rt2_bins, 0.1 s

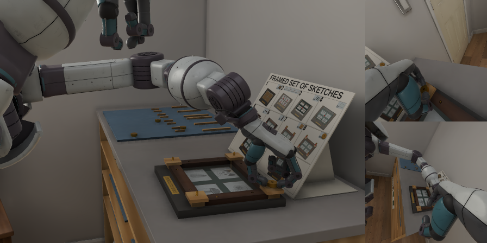R 343 -444 384, 0 0 -100, 71 71 0, 16, tips 24 32 133, 26 84 135, 8 55 93. L 717 -366 42, 2 1 -100, -77 64 -1, 8, tips 25 -38 132, 26 -78 134, 9 -55 79. Base. Camera 167 -1109 427, 38 90 -24, 92 -39 0

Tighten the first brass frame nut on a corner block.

0 128 128 128 128 128 128 220 128 128 128 128 128 128 128 128 128 128 128 128 128 129 101 255 128 127 128 128 129 128 128 128 128 128 128 128
